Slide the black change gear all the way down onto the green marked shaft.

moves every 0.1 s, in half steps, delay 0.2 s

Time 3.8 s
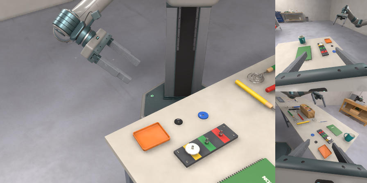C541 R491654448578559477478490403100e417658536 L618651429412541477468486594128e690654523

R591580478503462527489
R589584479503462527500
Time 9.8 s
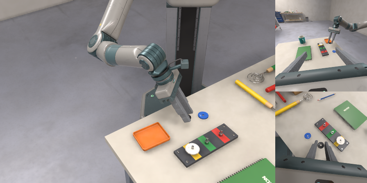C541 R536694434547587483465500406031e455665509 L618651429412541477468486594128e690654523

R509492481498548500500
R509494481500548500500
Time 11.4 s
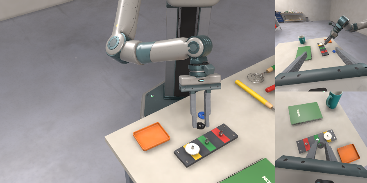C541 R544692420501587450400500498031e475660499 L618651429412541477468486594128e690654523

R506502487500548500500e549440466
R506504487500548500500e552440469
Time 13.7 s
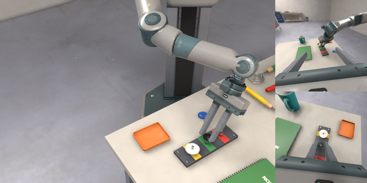C541 R547697414461587469438500579031e506633487 L618651429412541477468486594128e690654523

R498504502
R497506504
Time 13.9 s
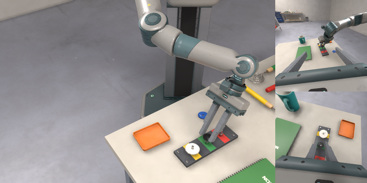C541 R547698414460587469439500579031e507633487 L618651429412541477468486594128e690654523

R497504504
R497504504
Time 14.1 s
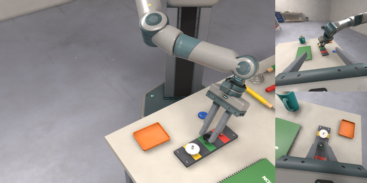C541 R547698414460587470439500579031e507634487 L618651429412541477468486594128e690654523

hold
hold
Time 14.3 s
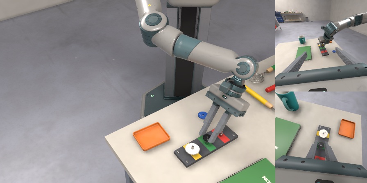C541 R547699414460587469439500579031e507634487 L618651429412541477468486594128e690654523

hold
R498502502
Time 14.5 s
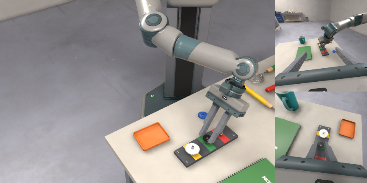C541 R547699414460587470439500579031e507634487 L618651429412541477468486594128e690654523

R498508502
R498514502
R498516502
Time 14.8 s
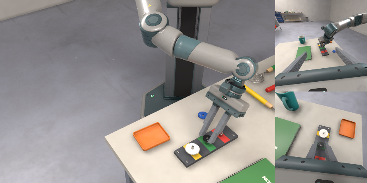C541 R547699414460587470439500579031e507634487 L618651429412541477468486594128e690654523

R498514502
R498510502
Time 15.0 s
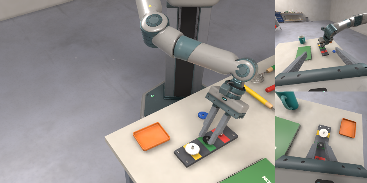C541 R547701414460587470439500579031e508635488 L618651429412541477468486594128e690654523

hold
hold
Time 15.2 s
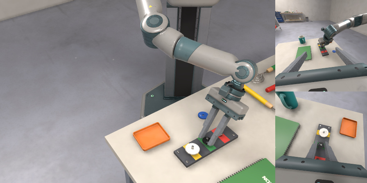C541 R547702414460587470439500579031e508636488 L618651429412541477468486594128e690654523

hold
R498504502500500500510
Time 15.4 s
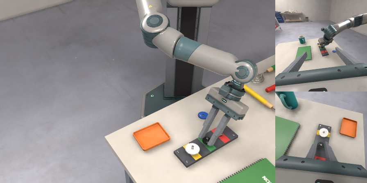C541 R547702414460586469439500579031e508636488 L618651429412541477468486594128e690654523

hold
hold
hold
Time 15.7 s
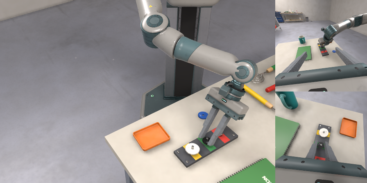C541 R547702414460586469439500579039e508636488 L618651429412541477468486594128e690654523

R499490504
R499478504
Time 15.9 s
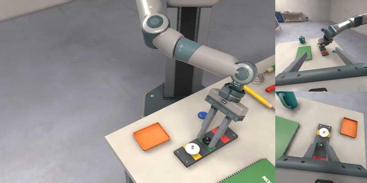C541 R547703414460586470439500579041e508636488 L618651429412541477468486594128e690654523

R501460504
R505440507
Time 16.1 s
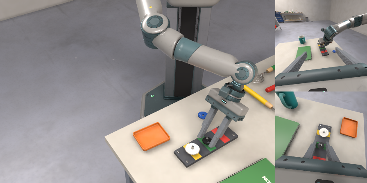C541 R547703414460586470439500579041e508636488 L618651429412541477468486594128e690654523

R508426512500500500510
R515416517
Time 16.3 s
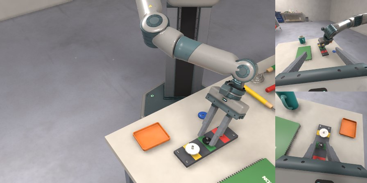C541 R548700414460586469439500579041e508635488 L618651429412541477468486594128e690654523

R519414520500500500514e508452491
R524416523e512444492
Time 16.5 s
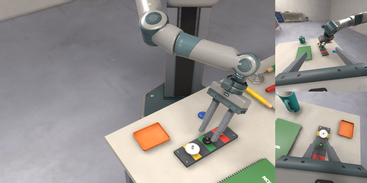C541 R548694414460586469439500579051e507632487 L618651429412541477468486594128e690654523

R522428522500500500515e514446492
R519444518e515450495
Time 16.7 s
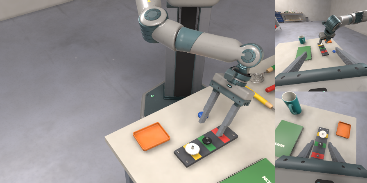C541 R550687416460586469439500579065e507628486 L618651429412541477468486594128e690654523

R512464514e515466497
R505480507
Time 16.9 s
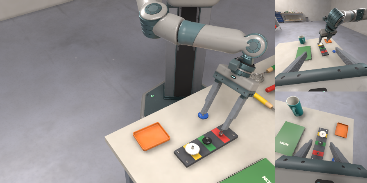C541 R553680418460586469439500579080e507623485 L618651429412541477468486594128e690654523

hold
hold
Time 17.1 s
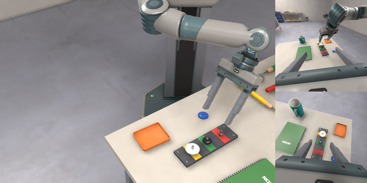C541 R554676419460586469439500579080e508619485 L618651429412541477468486594128e690654523

R499498504
hold
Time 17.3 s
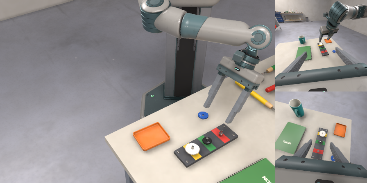C541 R554675419460586469439500579080e508618484 L618651429412541477468486594128e690654523

hold
hold
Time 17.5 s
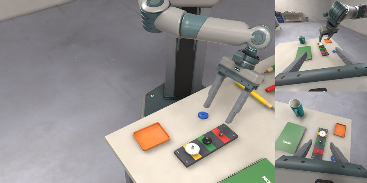C541 R554675419460586469439500579080e508618485 L618651429412541477468486594128e690654523

hold
hold
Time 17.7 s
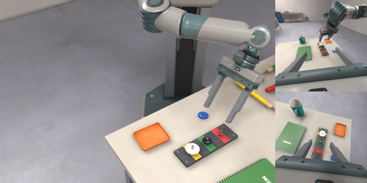C541 R554675419460586469439500579080e508618485 L618651429412541477468486594128e690654523

hold
hold
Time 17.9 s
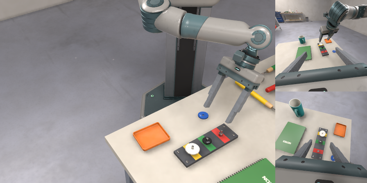C541 R554675419460586469439500579080e508618485 L618651429412541477468486594128e690654523

hold
hold
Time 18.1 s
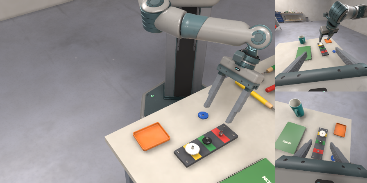C541 R554675419460586469439500579080e508618485 L618651429412541477468486594128e690654523

hold
hold
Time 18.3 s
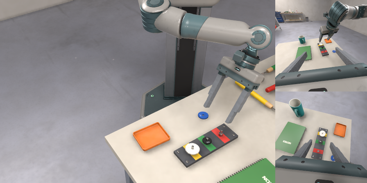C541 R554675419460586469439500579080e508618485 L618651429412541477468486594128e690654523

done
